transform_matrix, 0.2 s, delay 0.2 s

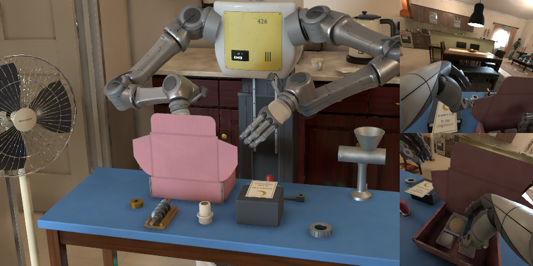R 613 -57 117, -1 34 -94, 100 4 1, 48, tips 13 18 134, 25 82 135, 7 82 135, -11 82 131. L 689 133 220, 28 -68 -68, -96 -22 -18, 27, tips 15 -29 134, 25 -72 136, 7 -73 136, -11 -73 131. Base. Camera 2389 619 854, -89 -33 -33, -33 94 -4
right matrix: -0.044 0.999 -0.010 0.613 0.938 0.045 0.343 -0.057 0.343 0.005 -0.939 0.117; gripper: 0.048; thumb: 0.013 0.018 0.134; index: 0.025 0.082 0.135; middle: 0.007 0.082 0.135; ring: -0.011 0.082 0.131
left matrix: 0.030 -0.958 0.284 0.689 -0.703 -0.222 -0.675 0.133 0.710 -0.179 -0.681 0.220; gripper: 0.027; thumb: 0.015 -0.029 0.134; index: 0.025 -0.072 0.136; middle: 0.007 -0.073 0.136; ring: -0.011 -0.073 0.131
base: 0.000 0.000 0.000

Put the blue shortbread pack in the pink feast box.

right matrix: -0.041 0.999 -0.015 0.616 0.939 0.044 0.341 -0.045 0.341 -0.001 -0.940 0.108; gripper: 0.033; thumb: 0.012 0.028 0.133; index: 0.025 0.077 0.134; middle: 0.007 0.080 0.135; ring: -0.011 0.081 0.131
left matrix: 0.030 -0.958 0.284 0.689 -0.703 -0.222 -0.675 0.132 0.710 -0.179 -0.681 0.221; gripper: 0.028
